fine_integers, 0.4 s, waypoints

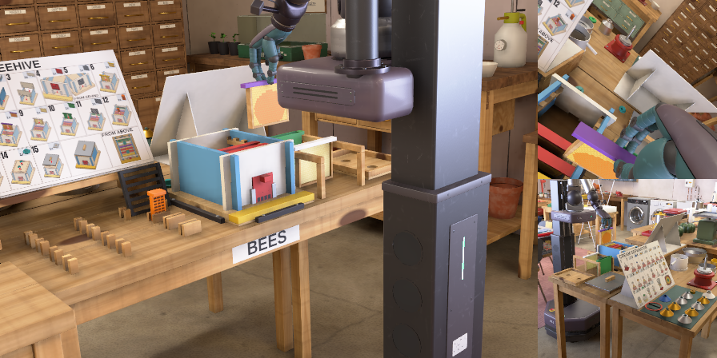R 437 -58 287, -1 0 -100, 100 0 -1, 13, tips 15 31 124, 24 58 126, 6 59 125, -10 43 56, -22 42 51. Base. Camera -789 968 501, 74 -62 -28, -65 -76 -5
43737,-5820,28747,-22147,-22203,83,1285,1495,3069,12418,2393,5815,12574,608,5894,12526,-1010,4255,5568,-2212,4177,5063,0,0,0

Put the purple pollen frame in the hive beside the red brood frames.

48062,1941,29783,-22122,-22245,15,35,1715,4910,11832,2198,4821,12278,605,5181,12191,-1056,4206,5626,-2180,4176,5052,-6,12,0
